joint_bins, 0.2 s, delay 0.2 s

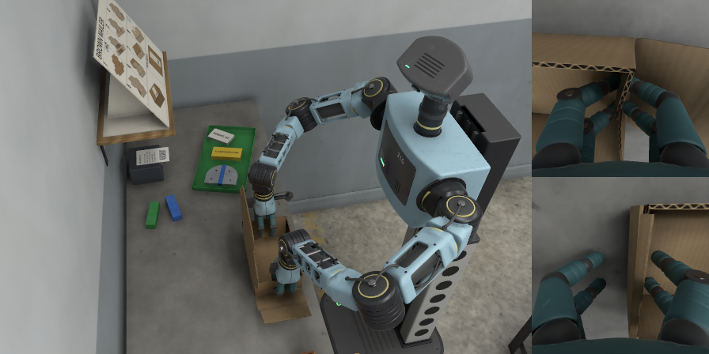R joints 52 35 -68 100 60 -93 -31, 447 -128 38, 0 0 -100, 1 100 0, 54, tips 19 -27 131, 19 43 131, -19 37 131, -19 -27 131. L joints 85 36 -112 106 72 -61 -14, 443 100 25, 13 -9 -99, 0 100 -9, 0, tips 18 8 131, 19 -6 128, -19 -3 130, -19 9 130. Torso joints 727. Base. Camera 624 830 1249, -13 -69 -72, -98 20 -1

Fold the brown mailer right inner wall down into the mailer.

128 128 128 128 128 128 128 69 128 128 128 128 124 128 128 128 128 128 128 128 128 128 128 128 128 128 128 0 128 128 128 128 128 128 128 128 128 128 128 128 128 128 128 128
